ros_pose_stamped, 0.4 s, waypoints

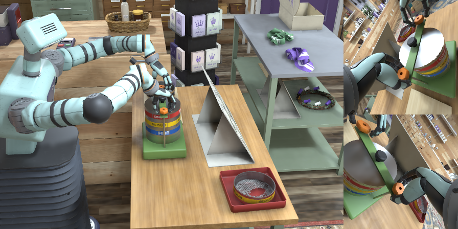R 553 -67 1006, 0 -1 -100, 94 35 -1, 35, tips 12 15 104, 18 63 105, 3 63 105. L 555 129 1005, -1 1 -100, -78 62 1, 35, tips 13 -16 105, 18 -63 106, 3 -64 105. Base. Camera 487 -1530 1847, 6 86 -51, 100 -7 -1
right_pose: {position: {x: 0.5535, y: -0.0674, z: 1.0060}, orientation: {x: 0.570, y: 0.821, z: -0.005, w: 0.002}}
right_gripper: {position: 0.0354}
right_thumb: {thumb_x: 0.0124, thumb_y: 0.0154, thumb_z: 0.1042}
right_index: {index_x: 0.0180, index_y: 0.0634, index_z: 0.1054}
right_middle: {middle_x: 0.0030, middle_y: 0.0635, middle_z: 0.1047}
left_pose: {position: {x: 0.5552, y: 0.1294, z: 1.0051}, orientation: {x: 0.434, y: -0.901, z: -0.005, w: 0.001}}
left_gripper: {position: 0.0353}
left_thumb: {thumb_x: 0.0131, thumb_y: -0.0156, thumb_z: 0.1046}
left_index: {index_x: 0.0178, index_y: -0.0634, index_z: 0.1055}
left_middle: {middle_x: 0.0029, middle_y: -0.0636, middle_z: 0.1049}
base: {forward: 0.0000, left: 0.0000, turn_left: 0.000}

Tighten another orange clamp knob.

right_pose: {position: {x: 0.5553, y: -0.0695, z: 1.0060}, orientation: {x: 0.161, y: 0.987, z: -0.004, w: -0.001}}
right_gripper: {position: 0.0347}
right_thumb: {thumb_x: 0.0117, thumb_y: 0.0160, thumb_z: 0.1042}
right_index: {index_x: 0.0181, index_y: 0.0619, index_z: 0.1054}
right_middle: {middle_x: 0.0030, middle_y: 0.0625, middle_z: 0.1056}
left_pose: {position: {x: 0.5571, y: 0.1273, z: 1.0051}, orientation: {x: 0.779, y: -0.627, z: 0.000, w: 0.001}}
left_gripper: {position: 0.0343}
left_thumb: {thumb_x: 0.0136, thumb_y: -0.0162, thumb_z: 0.1046}
left_index: {index_x: 0.0176, index_y: -0.0622, index_z: 0.1055}
left_middle: {middle_x: 0.0035, middle_y: -0.0627, middle_z: 0.1049}
